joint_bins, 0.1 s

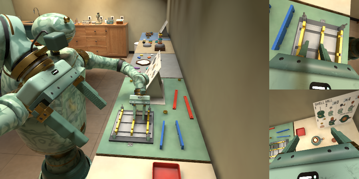R joints 32 94 32 116 -126 123 -15, 395 -448 441, 68 -2 -73, -1 -100 2, 110. L joints 70 49 -73 114 -110 70 -53, 439 91 64, -1 -61 -79, -100 1 0, 36. Torso joints 280. Base. Camera 513 -732 652, -10 89 -45, 99 11 -2

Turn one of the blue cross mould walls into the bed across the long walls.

128 128 128 128 128 128 128 255 135 116 126 109 132 134 115 84 128 128 128 128
